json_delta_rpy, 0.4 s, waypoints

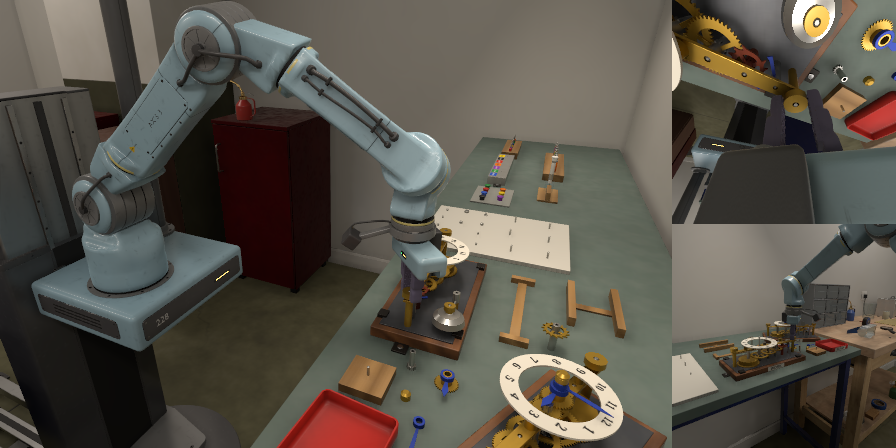R 636 50 92, 1 0 -100, 64 -77 1, 23. Base. Camera 781 -530 461, -39 83 -41, 91 42 0

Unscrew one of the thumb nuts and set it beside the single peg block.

{"arm": {"position": {"x": -5.9, "y": -10.2, "z": -1.9}, "rotation": {"roll": 0.0, "pitch": 0.6, "yaw": 52.3}, "grip": 0.00}}
